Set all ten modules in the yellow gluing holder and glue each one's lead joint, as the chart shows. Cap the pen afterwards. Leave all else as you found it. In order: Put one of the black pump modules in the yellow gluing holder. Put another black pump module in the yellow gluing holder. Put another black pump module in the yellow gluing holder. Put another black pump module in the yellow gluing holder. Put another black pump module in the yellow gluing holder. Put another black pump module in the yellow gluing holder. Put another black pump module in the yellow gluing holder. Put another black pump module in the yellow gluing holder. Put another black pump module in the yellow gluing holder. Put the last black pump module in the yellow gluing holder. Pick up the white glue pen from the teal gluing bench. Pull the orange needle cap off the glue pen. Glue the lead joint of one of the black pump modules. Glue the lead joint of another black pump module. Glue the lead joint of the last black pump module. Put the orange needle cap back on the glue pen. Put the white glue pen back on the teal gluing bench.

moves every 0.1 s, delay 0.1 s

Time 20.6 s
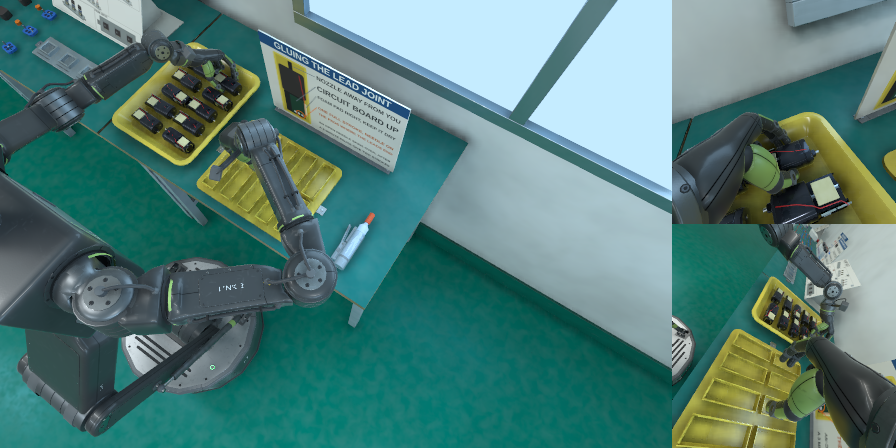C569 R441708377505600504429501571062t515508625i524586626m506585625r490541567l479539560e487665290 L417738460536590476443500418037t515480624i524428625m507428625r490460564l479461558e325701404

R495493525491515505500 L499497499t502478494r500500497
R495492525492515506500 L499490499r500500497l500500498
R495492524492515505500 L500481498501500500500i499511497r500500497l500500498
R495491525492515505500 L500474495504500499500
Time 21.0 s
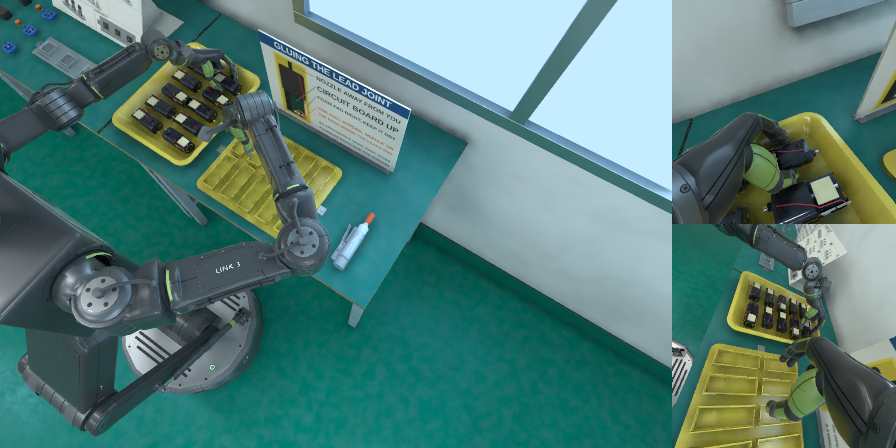C569 R439705388495599489446506584062t515508625i524586626m506585625r490541567l479539560e484663303 L416736460536590475443500418037t515479624i524428626m506428626r491460561l479461555e325701404

R495492525491515505500 L500471491508500499500r500499497l500499498e487495504
R495493524491515505500 L499469485515501498500e481500501
R496492524492515505500 L500468478521501497500e478506497
R496492524492515505500 L500472468523500497500t501478495r499499499l500499499
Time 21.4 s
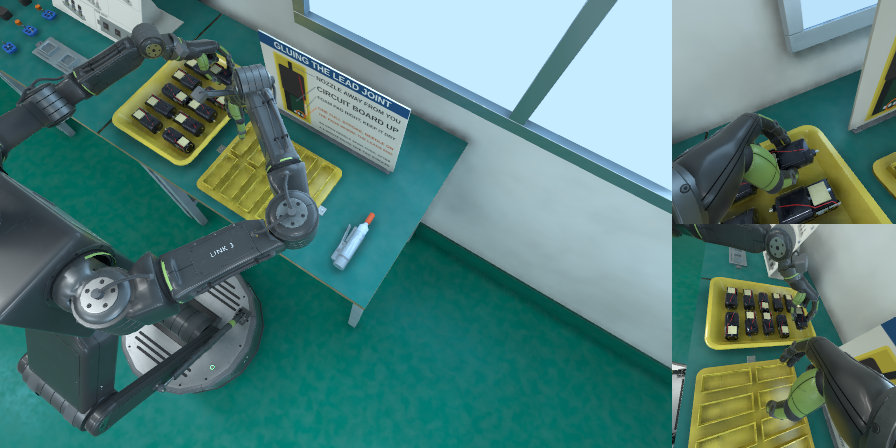C569 R436702398484596478465515593062t515508625i524586626m506585625r490541567l479539560e479660315 L417725457537592487443512419036t515480624i524428625m506428626r491459558l479460553e319699405

R495493524491515506500 L501476462524500497500
R496493523491515506500 L502480460525501496500
R496493524492515505500 L502482459525501496500r500499499l500499499
R495494524492515505500 L501482458525501497500
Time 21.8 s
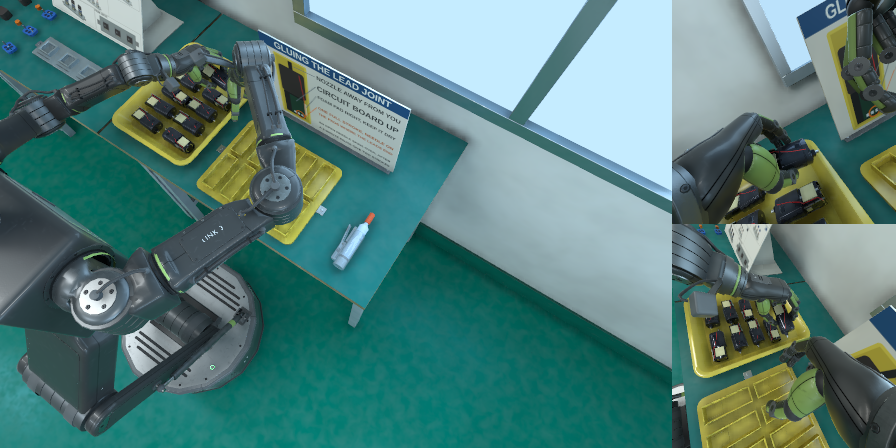C569 R434699409470591470485526595062t515508625i524586626m506585625r490541567l479539560e472658326 L417715444542589521445543429037t515480624i524429625m506428626r490458557l478459552e311706400

R494495523491515505500 L501483459525500497500
R493496521492514505500 L502484460525500496500
R492498518493513504500 L501485463523500497500
R492503511494510503500 L501487469519500498500
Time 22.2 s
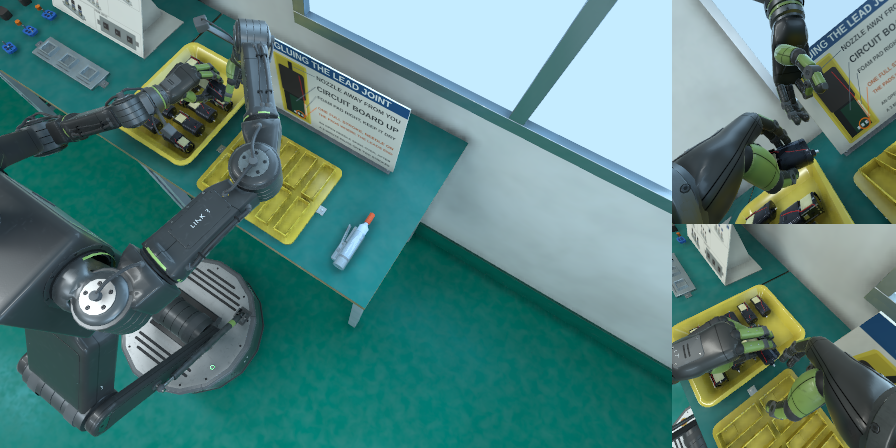C569 R431697419456583467503538592062t515508625i524586626m506585625r490541567l479539560e462656337 L417707428546573551448569449037t515480624i524429625m506428626r490458556l478458551e309716391

R493506505496508502500e490499508 L501490477515500498500e500509490
R496504501498505501500 L501494487509500498500
hold
L500499499
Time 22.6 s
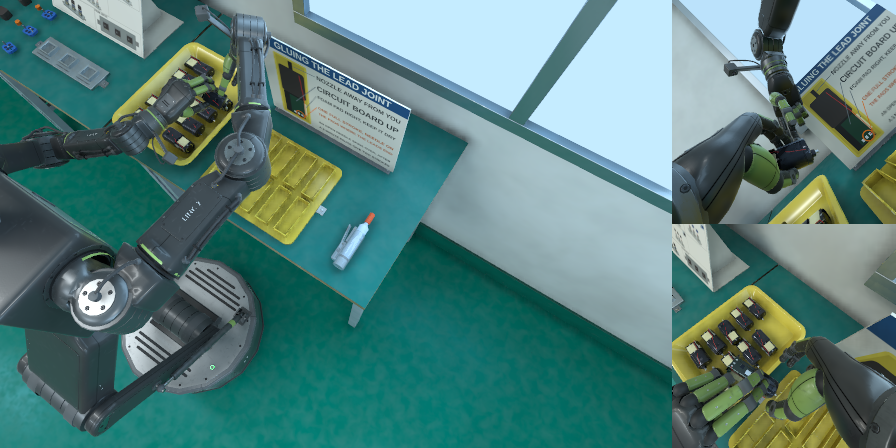C569 R428699423449579467512545588062t515508625i524586626m506585625r490541567l479539560e457656341 L417703418548558566450580466037t515480624i524429625m506428626r490458556l478458551e310721386

R500499498
hold
hold
R500499498 L500499498
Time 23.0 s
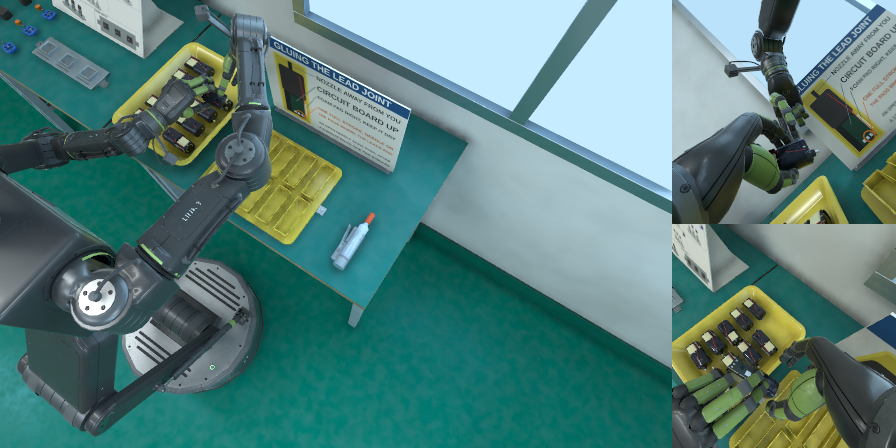C569 R428699423449579467513545588062t515508625i524586626m506585625r490541567l479539560e457656340 L417703418548558566450580466037t515480624i524429625m506428626r490458556l478458551e310721386

hold
R501499498 L501500499
hold
L500499499
hold
R496502496t500512500i500489500m500488500
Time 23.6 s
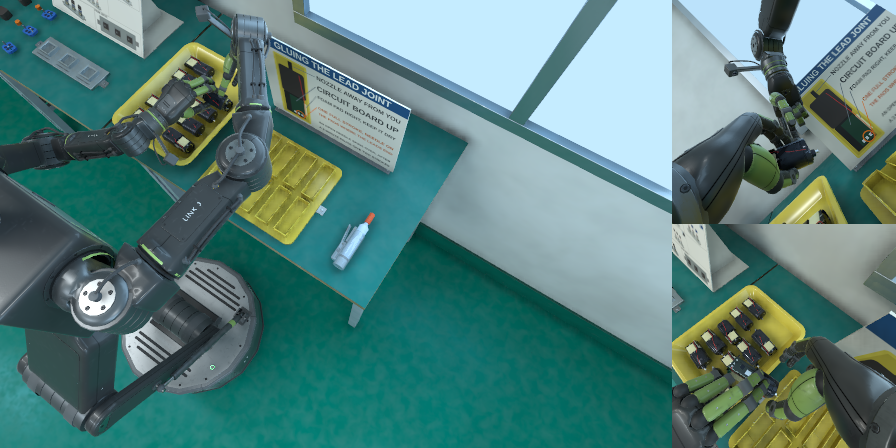C569 R428699423449579467512545588062t515508625i524586626m506585625r490541567l479539560e457656340 L418703418548558566450580466037t515480624i524429625m506428626r490458556l478458551e310721386

R491507492499501499500
R489511490498502498500t500511500i500488500m500488500
R489513491t500510500i500487500m500488500
R491510493t500509500i500494500m500495500
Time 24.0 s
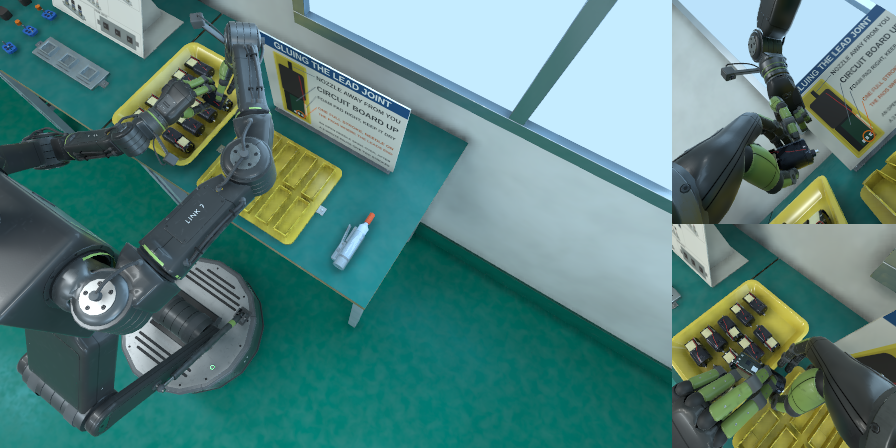C569 R424702420450580466515546587037t515520625i524573626m506572625r490541567l479539560e459657339 L418703418548558566450580466037t515480624i524429625m506428626r490458556l478458551e310721386

R495506496500501500500t500503500i500494500m500495500
R498502497t500502499i499496499m500498499r500500499 L500498499
Rt501508497i499493498m500494498r500500497l500500498
Rt501516495i498491497m500493497l500500497
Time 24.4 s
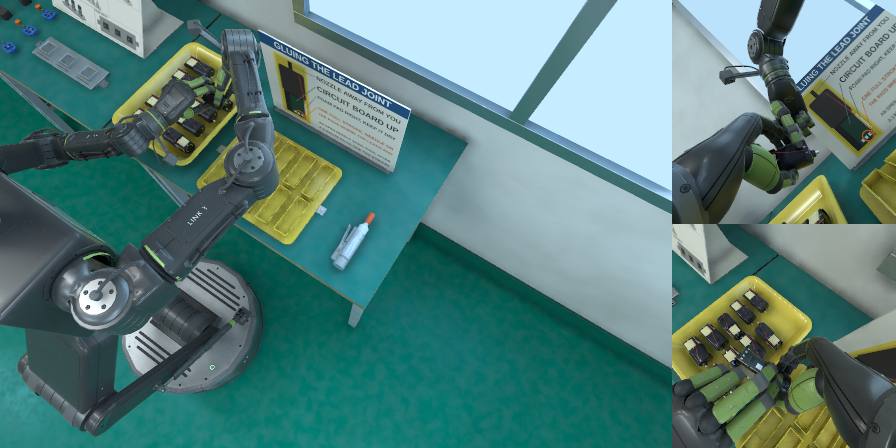C569 R423705419449580467516546587029t515523625i524567626m506567625r490541566l479539560e461658338 L418703418548558566450580466037t514480624i524429625m506429626r490458556l478458551e310721386

Rt501517496m499493498r500500497
Rt501517496i499491498m499493498r500500497l501500497
Rr500500497
Rr500500497l501501498
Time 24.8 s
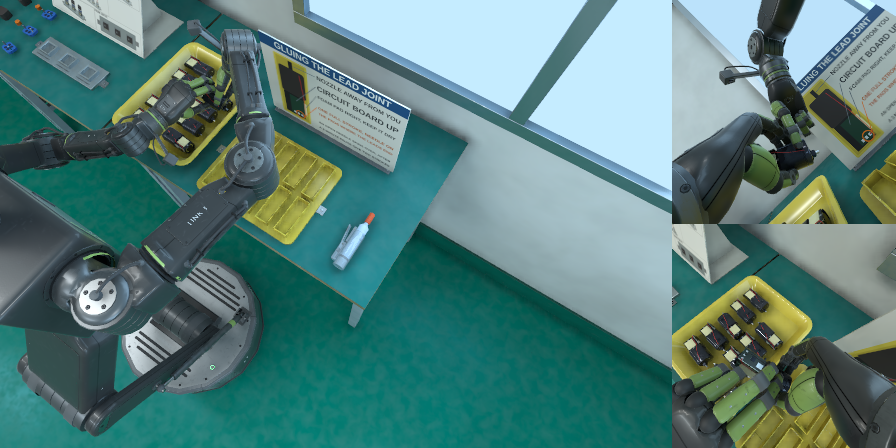C569 R423705419449579467516546587027t515525624i524567625m506567625r490540562l479539556e461658338 L418703418548558566450580466037t514480624i524429625m506429626r490458556l478458551e310721386

Rr500500497l500500498
hold
Rt501516496r499501497l500500498 Lt501488498i499505499m500505498
L500498499t500499500i500501500m500501500
L499498498t500502500i500498500m500498500
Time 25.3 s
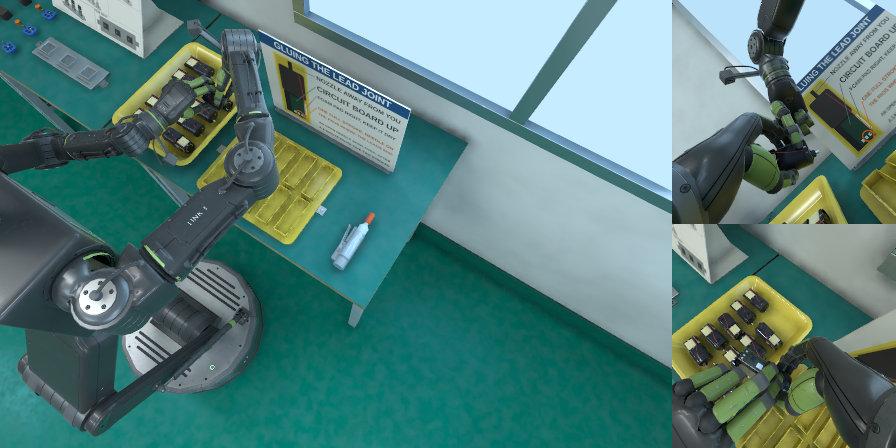C569 R423705419449579467516546587027t515525624i524567626m506567625r490540558l479539553e461658338 L418703418548558566450580466037t514481624i524429625m506429626r490458556l478458551e310721386

Rr500501499l500501499 Lt500503500i500495500m500496500
L499498498t500504500i500493500m500492500r500501502l500501501
R500500500 L499497497m500494500r500503503l500500503
R502501502m500492497r500501499l500501499 L497495494r500501506l500501503
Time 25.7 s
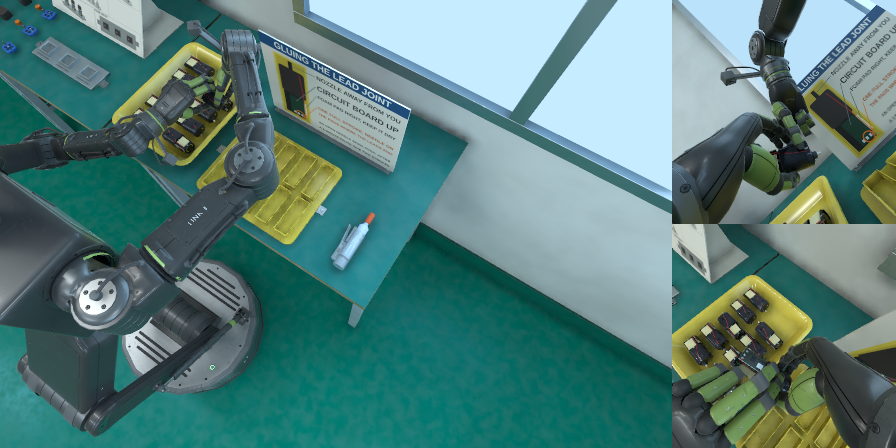C569 R423705419449579467516547587027t515525624i524567626m506567625r490542557l478541552e461658338 L417703418548558566450580466046t515485625i524424625m506424626r490458556l478458551e310721386

R503503504 L493491490t501499499r500501504l501502506
R509504500502497499500 L490491492498500501500t501498500r500500503
R518506491505491498500 L487494501494500501500r500500502l500500503
R528507482508485497500 L485500515489500501500r500500502l500500502
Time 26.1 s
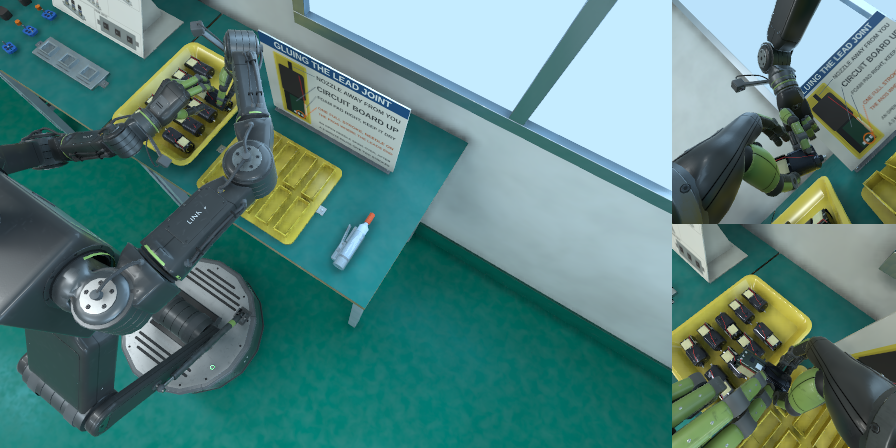C569 R425707420450580466514546588027t515525624i524567626m506567625r490542556l478542551e460660338 L415700415548559565450579465050t515486624i524422625m506421626r490460562l479461557e309721386

R534509476510480497500 L483506530484499502500m500501499r500500502
R538510475512478496500e524509474 L482511540481499503500r500500502e479476519
R539510474512477496500e523508473 L482514544479499503500r500500502e479473520
R539510473511477496500e520508472 L482514545479499502500
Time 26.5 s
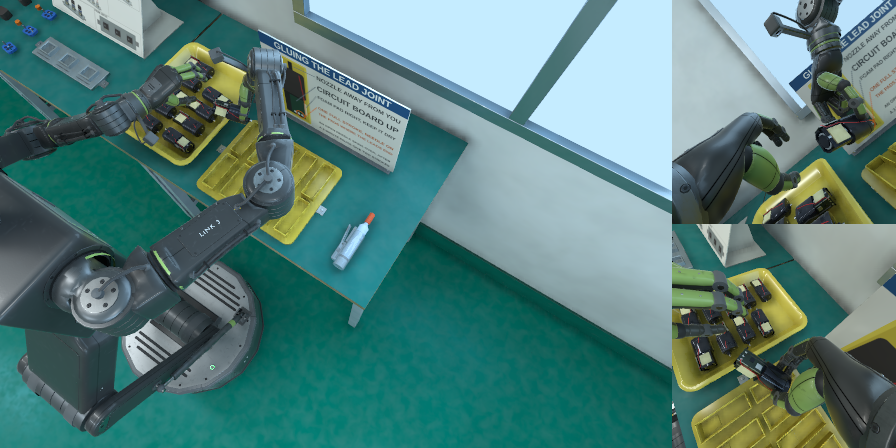C569 R439711412464587467492532594027t515525624i524567626m506567625r490542556l478542551e470664329 L408703426545573551448568449048t515485625i524422625m506422625r490460565l478461559e301714392

R538509473511477496500e517510473 L484515544479499502500
R538508474512478496500 L485516544478499502500
R539507474512478496500 L486516544478499502500
R540507473511477496500 L487517544478498503500
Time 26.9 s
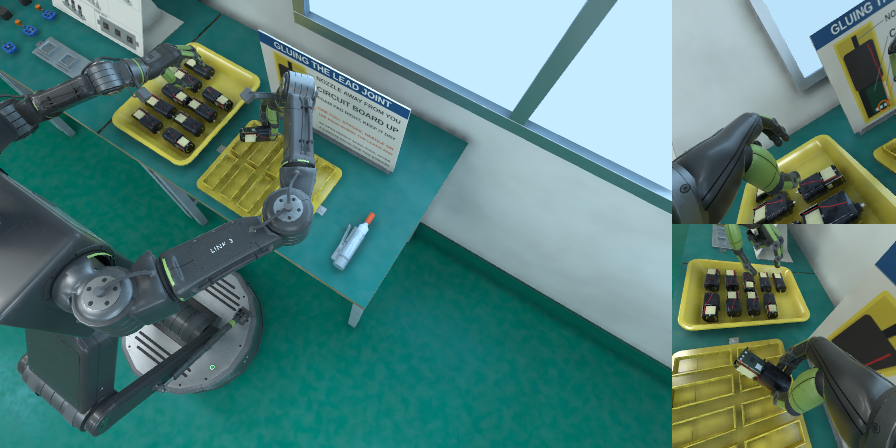C569 R456716401480594474462517591027t515525624i524567626m506567625r490542556l478542551e478667317 L401711445542587526447547430048t515485625i524422625m506422625r490460566l478461559e295703399

R539506473511477496500 L488517544479498503500
R538506474512477495500 L490518541479499502500
R539507474512477495500 L490521539480499502500
R535509476511478496500e504502490 L492520532483499502500
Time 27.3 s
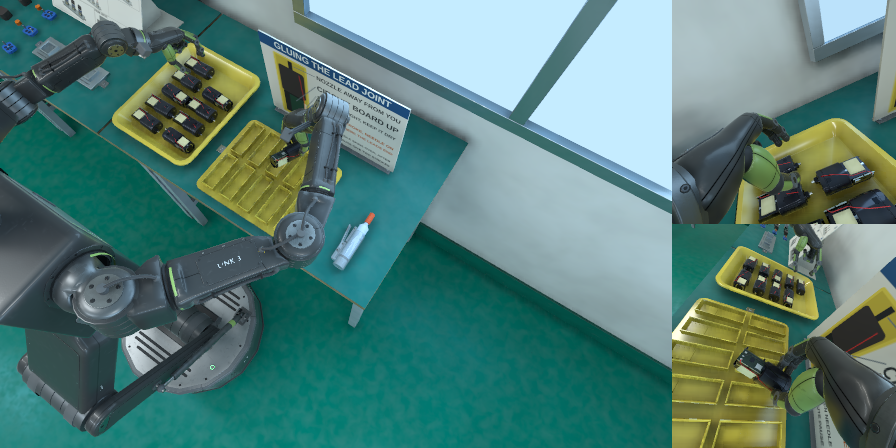C569 R474719391493599487434506575027t515525624i524567626m506567625r490542556l478542551e482672307 L396719463539592497447520418048t515485625i524422625m506422625r490460566l478461559e300696405

R531513479509480497500e500505494 L494519523486499502500
R522515484507485497500e499507498 L496516513491499501500
R512516490504492498500 L497512506
R506512495502497499500 L498507502
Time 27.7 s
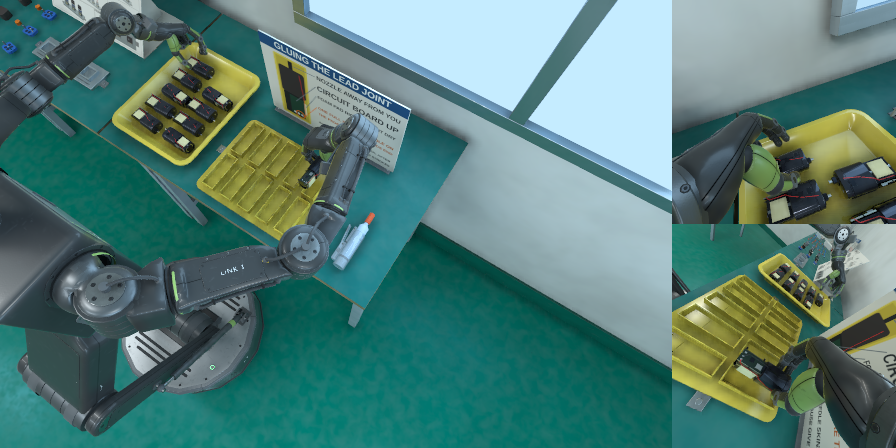C569 R488725383500600500416500555027t515525624i524567626m506567625r490542556l478542551e483674303 L394727473537590477447500415048t515485625i524422625m506422625r490460566l478461559e310693408

hold
L499500499
hold
hold
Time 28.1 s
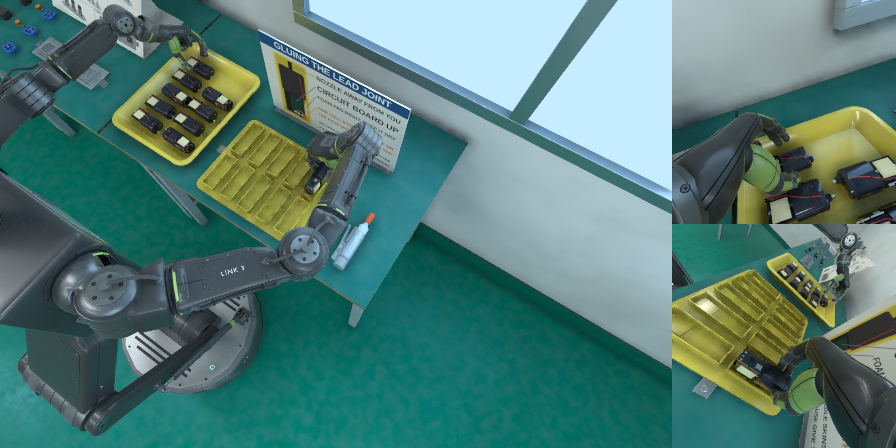C569 R490729382501600502415500552027t515525624i524567626m506567625r490542556l478542551e483675303 L393729474537590478447500415048t515485625i524422625m506422625r490460566l478461559e311693408

hold
hold
R499498500
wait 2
R499499499
hold
L499499499t500499499
R499500500501500502500 L499504499500499500500t500493499i500503500m500502500r500500499
R498503500501501504500 L499509500t500499500i500500501m500500501r500500501
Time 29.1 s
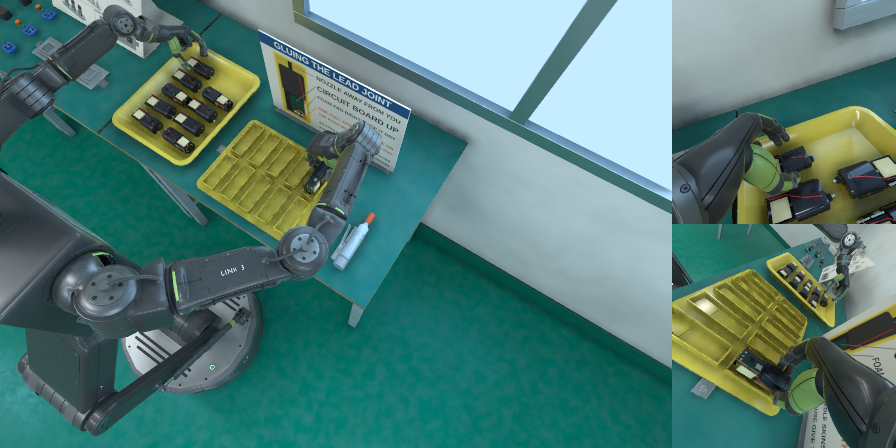C569 R489729382501600502415500552027t515525624i524567626m506567625r490542556l478542551e483675303 L393729474537590478447500415048t515485624i524422625m506422625r490460566l478461559e311693408

R498507500501501504500 L499511500t500492500i500504500m500504500r500500499
R499510500 L499511500t500502500i500501500m500501500r500500501
R499510499 L500509499i500500499
R499508499 L500508499i500499500m500499500
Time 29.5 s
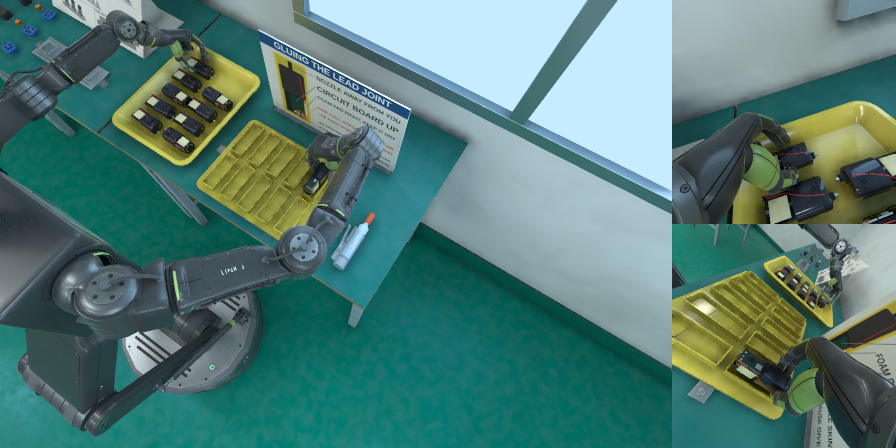C569 R489732383496600503415495553027t515525624i524567626m506567625r490542556l478542551e482678304 L393734474537590478448500415039t515479624i524425625m506425625r490460566l478461559e311695407

R499505499 L500506500i500499500
R499503499 L500504500
hold
hold
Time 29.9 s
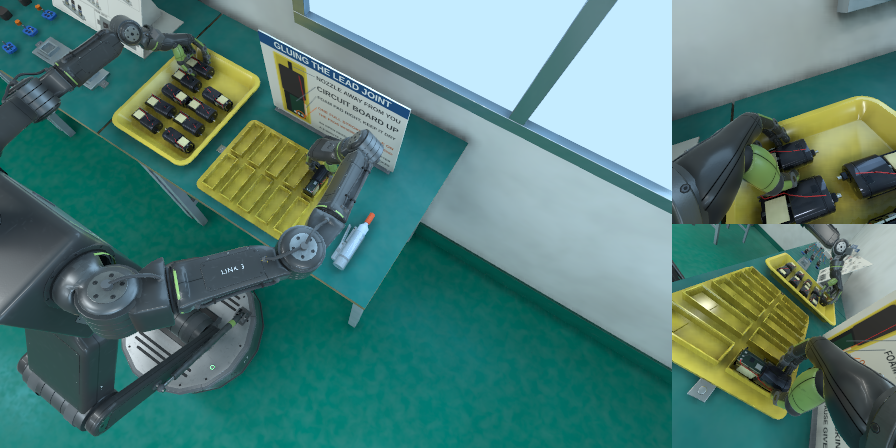C569 R489735383496600503415495553027t515525624i524567626m506567625r490542556l478542551e481679304 L393737475537590478448500415044t515483624i524424625m506424625r490460566l478461559e313696407

R499499499 Lm500499500
hold
Rt502512497i499493498m500494498 Lt500495500i500505500m500504500
R499498499t501504499i500497499m500498499
Rt500499500i500501500m500501500 Li500505500m500504500
Rt500497500i500504500m500503500 Li500501500m500501500r500500499
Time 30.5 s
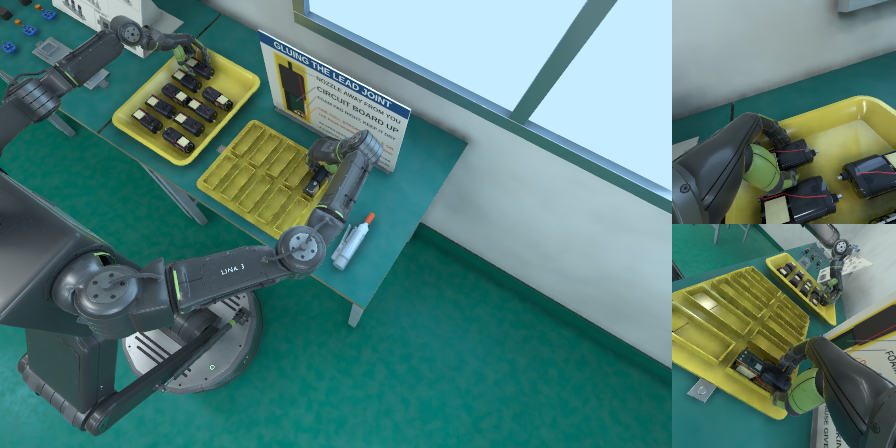C569 R489735383496600503415495553028t515523624i524567625m506567625r490542556l478542551e481679305 L393737475537590478448500415039t515481624i524427625m506426625r490460566l478461559e313696407

Rt500496500i500505500m500505500 L499499498t501488498i499504499m500504499r500500498l501500498
Rt500483500i500518500m500517500r500500503l500499504 Lt501480496i499508498m500508497r500500497
R499496499t500486500r500499504l500499503 L499499499t501479495i499510498m500510497r500500497l501500497
R498488500t500491500i499511499r500500505l501498506 Lt501479495i499511498m499511497r500500497
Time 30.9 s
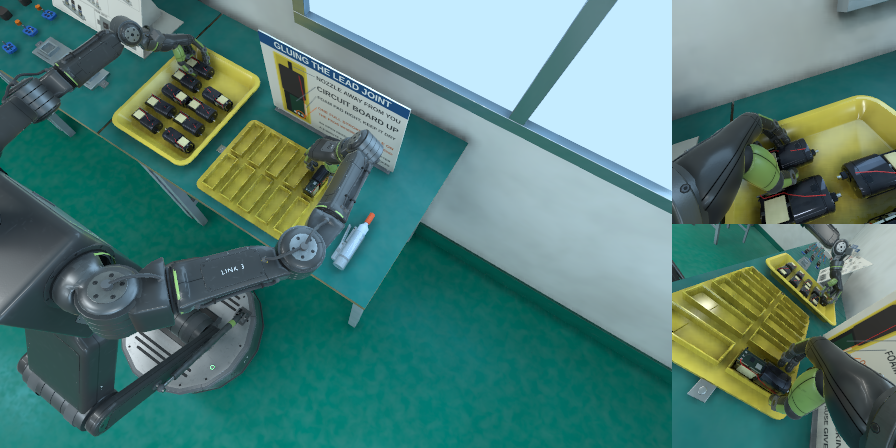C569 R489735383496600503415495553052t515513624i524580626m507579625r490542558l478541553e481679304 L393738475537590478448500415037t515479624i524427625m507427625r490460564l479460557e312696407

R496478502499501500500r500499504l500500503 L499497499r500500497l500500498
R492474505497505501500r500500503l500500503 L500491499r500500497l500500498
R487473509494511502500l500500502 L500483498r500500497l500500498
R479473516491516503500r500500502e500484509 L501475494503500500500
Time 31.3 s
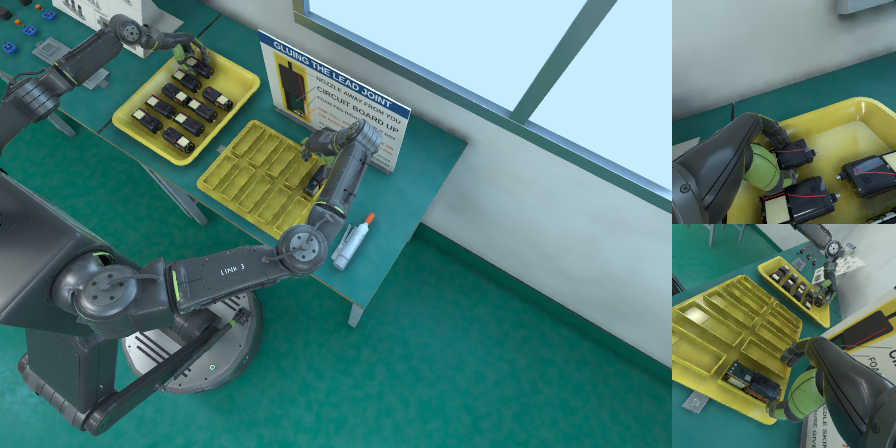C569 R486726385495600500418496558063t515508624i523586625m507585625r490541563l478540557e482676304 L393736474537590478448500415037t515479624i524427625m506427625r490460560l479460555e312696407

R472472522489520503500 L503471490506500499500t502479495r500499497l500499498
R466475525488521504500r500500502l501500501 L507469482512501499500
R464478526488522504500r500499501 L510468473518501498500
R464481527488522504500r500499501 L514473463521502498500m500510497r499499499l500499499
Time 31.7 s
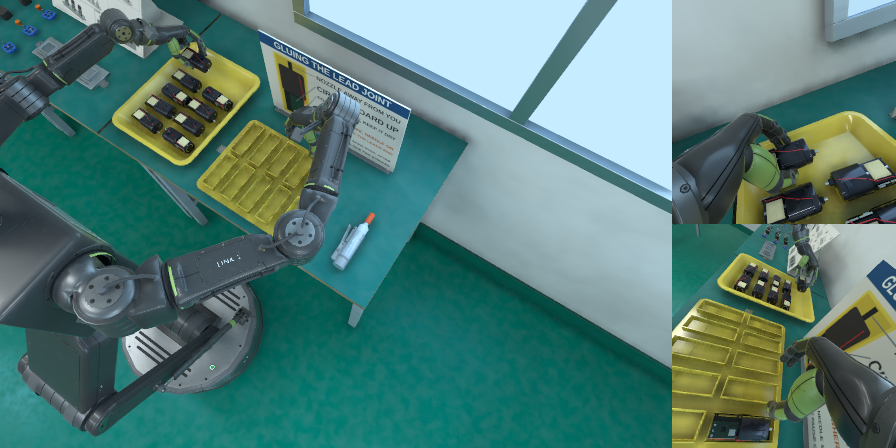C569 R474715394488598485438504578063t515508624i523586625m507585625r490541565l479540559e481670309 L395723469537592490448512416037t515479624i524428625m506427625r491460557l479459552e306695407

R464481527488522504500r500499501l500499501 L517478456522502497500
R463482527488521504500 L520482452522502497500
R464482527488522504500e483483527 L520483452523502497500r500498499
R464482526488522504500 L520484453523502498500
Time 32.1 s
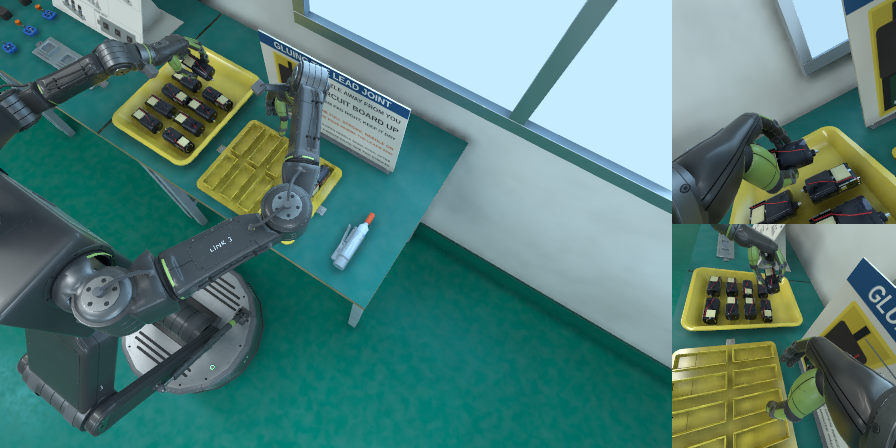C569 R458708405475593473465517592063t515508624i523586625m507585625r490540566l479539560e476665320 L403715452541589520447541425037t515479624i524428625m506427625r490459557l478459552e299700402

R464481525488522504500 L519485453523502498500
R463482526488522505500 L519485453523501497500e514525482
R463483525488521505500 L519486454523501497500e516524481
R465487521490519504500 L517487458521501498500
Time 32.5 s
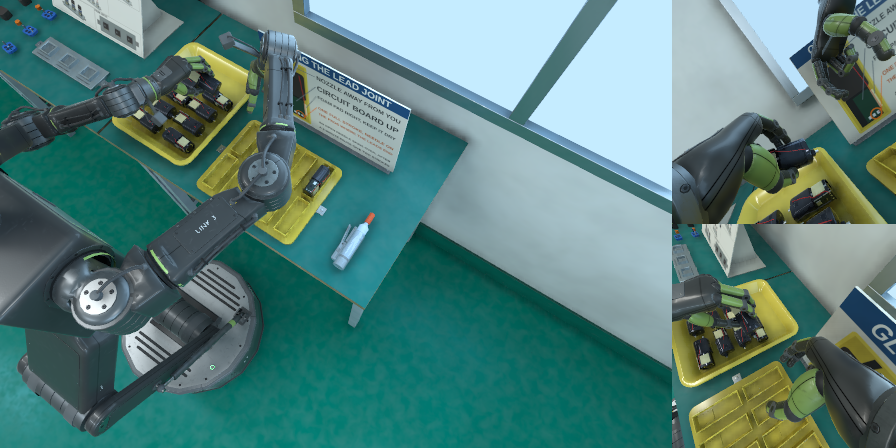C569 R441700416459585467494534594063t515508624i523586625m507585625r490540566l479539560e467658332 L411708433545576547448565444037t515479624i524428625m506427625r490457556l478459551e302711395

R468491517491517503500 L514488464518501498500
R476498509494511502500 L511490472515501498500
R482502503497505501500 L509493479511501499500
R491503500499502500500 L505496488506500500500
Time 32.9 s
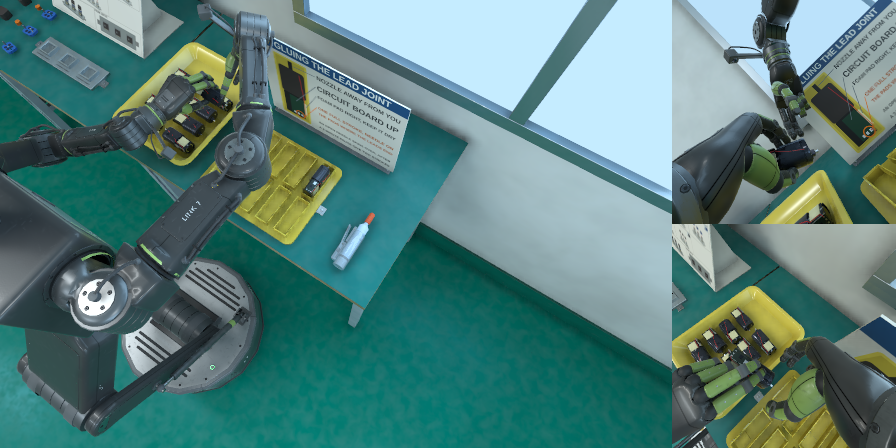C569 R429698423449579466511545589063t515508624i523586625m507585625r490540566l479539560e457655340 L416704420547561564450578463037t515479624i524428625m506427625r490457556l478459551e309719387

L502498495502500500500
hold
hold
hold
hold
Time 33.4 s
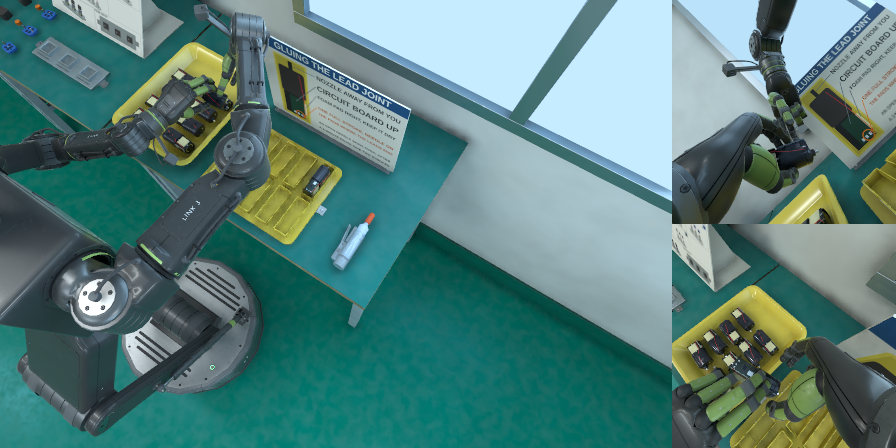C569 R427698423449579466512545588063t515508624i523586625m507585625r490540566l479539560e457655341 L417703419547559566450579465037t515479624i524428625m506427625r490457556l478459551e310721386

R500499498
hold
R500499498
R500499498
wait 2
R495505495500501500500t500513500i500487500m500488500
R491511491501502499500
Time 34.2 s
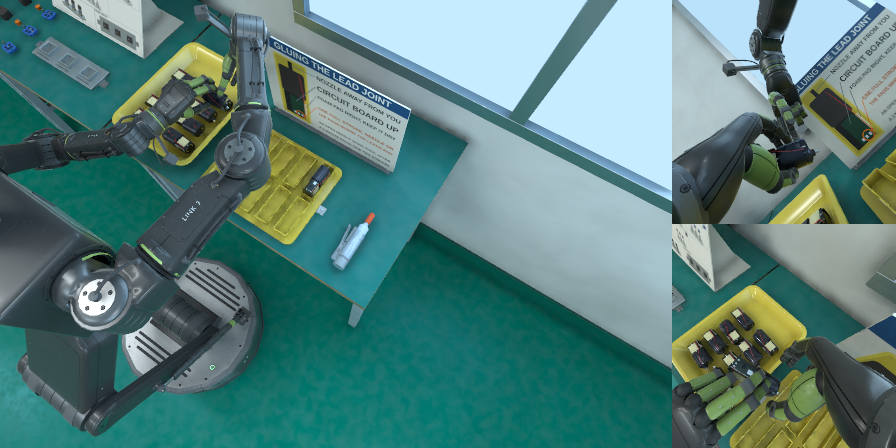C569 R427698423449579466512545588063t515508624i523586625m507585625r490540566l479539560e457656341 L417703419547559566450579465037t515479624i524428625m506427625r490457556l478459551e310721386

R490514490t500512500i500488500m500488500
R491512492t500510500i500489500m500489500
R493508495t500509500i500494500m500495500
R496504497t500503500i500496500m500495500
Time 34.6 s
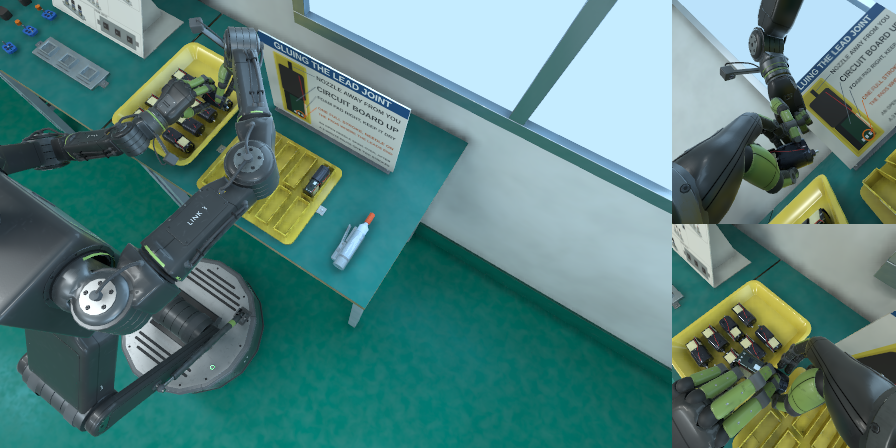C569 R424704420449580468514544589033t515523624i523570625m507570625r490540566l479539560e461658338 L417703418547559566450579465037t515479624i524428625m506427625r490457556l478459551e310721386

Ri500499500m500498499l500500499
Rt501508498i500496499m500495498r500500498l500501498
Rt502515496i499493498m499493497r500500497l501500497
Rt502516495i499493498l501501497
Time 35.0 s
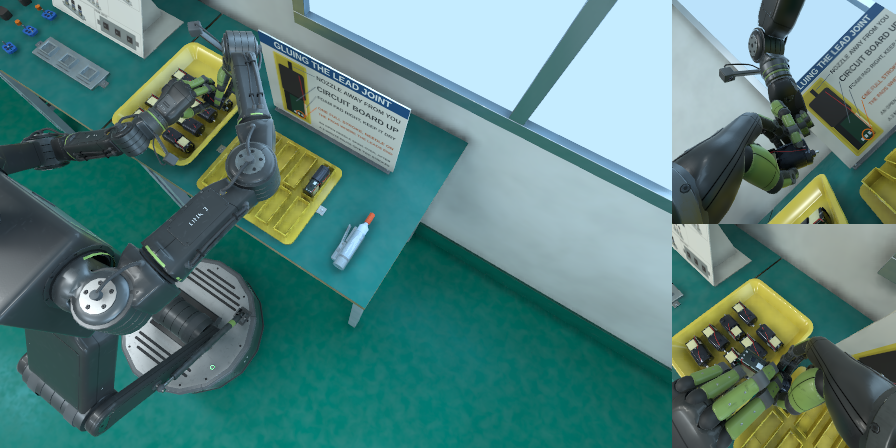C569 R423705419449580468514544589029t515524625i524568625m507568625r490540565l478539559e461659337 L417703418547559566450579465037t515479624i524428625m506428625r490457556l478459551e310721386

Rt502517495i499491498m499491497r500500497
Rm500491498r500500497l501500498
Rt501516496r500500497l500500498
Rr500500497l500500498
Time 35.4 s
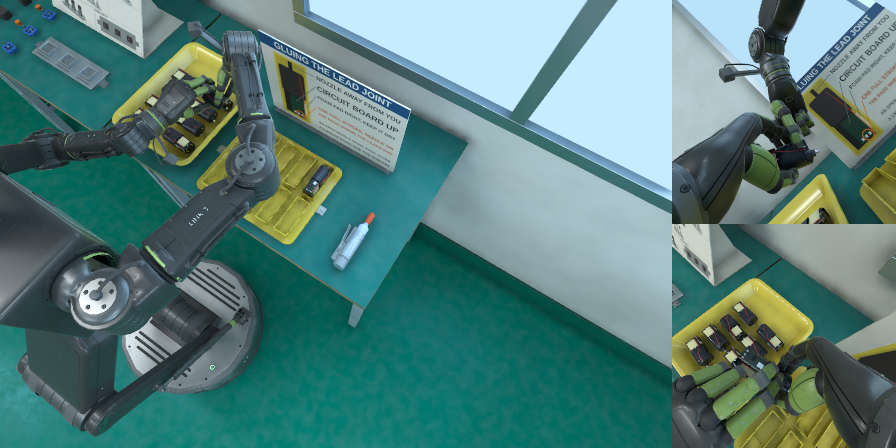C569 R423705419449580468513544589027t515526624i523568625m506567625r490540562l479540556e461659337 L417703419547559566450579465037t515479624i524428625m506428625r490457556l478459551e310721386

Lt501484497i499507499m500507498
Rr500501497l500501498 Lt500494499i500502499m500503499
L500498499t500501500i500499500m500499500
Lt500503500i500497500m500497500
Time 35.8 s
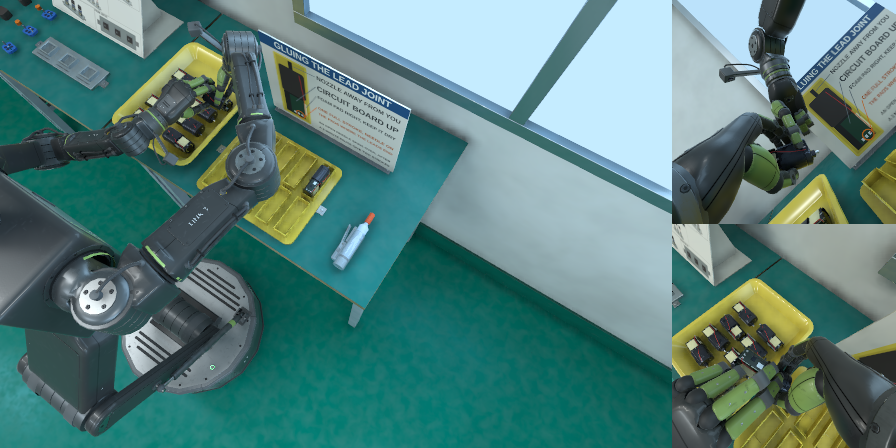C569 R423705419449580468514544589027t515525624i524567625m506567625r491541558l479540553e461659337 L417703418547559566450579465038t515481624i524428625m506427625r490457556l478459551e310721386

Rr499501499l500501498 Lt500504500i500495500m500495500
R500500499 L499498498
R501500500 L498496496
R503502503r500502499e496498504 L495493491i500499500
